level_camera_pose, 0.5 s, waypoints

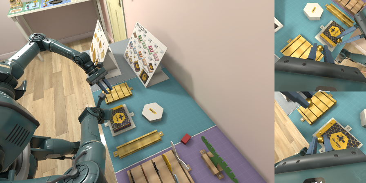R -206 643 430, 8 78 62, 99 0 -12, 22. L -204 601 546, 54 74 -41, -60 0 -80, 22. Base. Camera 711, -5 75 66, 100 7 0
R449661358508578562599500488022 L449650387554574459440500420022 B500500500

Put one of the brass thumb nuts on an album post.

R450661362508578562599500487019 L449650387554574459440500420019
